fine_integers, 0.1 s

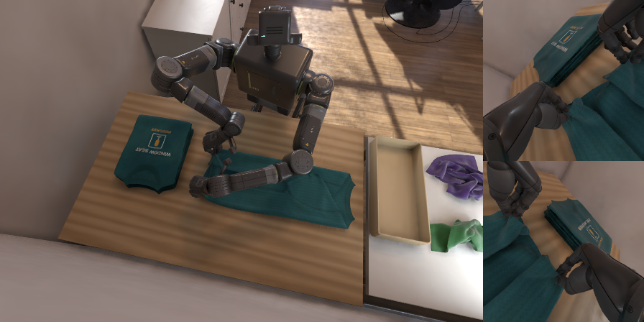R 423 -88 58, 0 0 -100, 55 -83 0, 1, tips 17 34 125, 22 50 126, 8 51 126, -13 47 122, -28 49 110. L 592 -42 60, 0 0 -100, -10 100 0, 0, tips 13 -40 125, 21 -51 126, 2 -50 125, -13 -47 121, -28 -49 110. Base. Camera 795 259 1070, -35 -19 -92, -46 89 -1
42321,-8791,5813,30050,9096,20,124,1668,3405,12463,2171,4999,12555,788,5058,12563,-1256,4713,12187,-2761,4865,10964,59212,-4174,5984,-1512,31355,21,0,1292,-3994,12474,2122,-5084,12581,190,-4974,12501,-1267,-4683,12120,-2777,-4884,10951,0,0,0

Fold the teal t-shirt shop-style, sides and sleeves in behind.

42416,-9095,4117,30052,9093,35,0,2008,7139,10619,1830,2775,11397,525,4031,11983,-1247,4715,12144,-2752,4861,10964,59301,-4492,4186,-1516,31353,30,0,1979,-7799,10421,1875,-2804,11484,458,-3925,11938,-1265,-4675,12119,-2773,-4954,10948,2,-1,0
